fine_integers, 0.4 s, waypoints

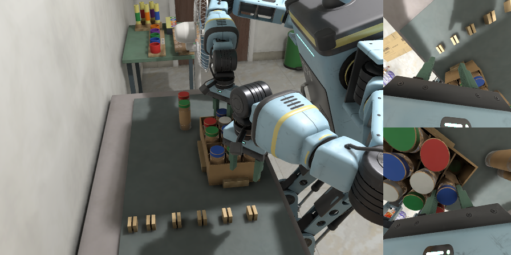R 378 -58 116, 1 0 -100, 76 -65 1, 44. L 354 300 182, 0 0 -100, 77 -64 0, 58. Base. Camera 475 909 752, 1 -81 -58, -100 1 -3
37798,-5753,11622,28457,13194,72,4410,35354,30011,18165,28436,13353,18,5798,0,0,0

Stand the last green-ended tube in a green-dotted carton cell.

37802,-5749,11817,28461,13192,69,5801,35353,30011,18164,28436,13353,15,5798,5,0,0
